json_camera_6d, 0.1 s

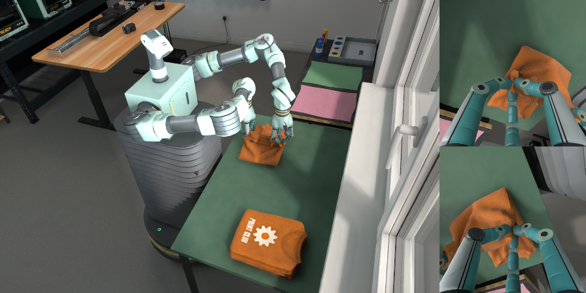R 119 -65 1495, 9 73 68, -11 -67 73, 5, tips 0 -13 144, 8 4 144, -8 6 144. L 268 -29 1437, 8 73 68, -80 45 -39, 4, tips 0 11 144, 8 -4 143, -9 -6 144. Base. Camera 1094, -9 -73 -68
{"right": {"position": [0.119, -0.065, 1.495], "rotation": [-0.990, 0.141, -0.026, -0.114, -0.669, 0.735], "gripper": 0.005, "thumb": [0.000, -0.013, 0.144], "index": [0.008, 0.004, 0.144], "middle": [-0.008, 0.006, 0.144]}, "left": {"position": [0.268, -0.029, 1.437], "rotation": [0.590, 0.513, -0.624, -0.803, 0.452, -0.388], "gripper": 0.004, "thumb": [0.000, 0.011, 0.144], "index": [0.008, -0.004, 0.143], "middle": [-0.009, -0.006, 0.144]}, "base": [0.000, 0.000, 0.000]}

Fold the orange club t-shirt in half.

{"right": {"position": [0.127, -0.071, 1.514], "rotation": [-0.990, 0.141, -0.024, -0.113, -0.670, 0.734], "gripper": 0.000, "thumb": [0.000, 0.002, 0.136], "index": [-0.010, -0.006, 0.131], "middle": [0.009, -0.006, 0.131]}, "left": {"position": [0.276, -0.035, 1.456], "rotation": [0.591, 0.513, -0.623, -0.803, 0.453, -0.388], "gripper": 0.000, "thumb": [0.000, -0.002, 0.137], "index": [-0.009, 0.005, 0.131], "middle": [0.009, 0.006, 0.131]}, "base": [0.000, 0.000, 0.000]}
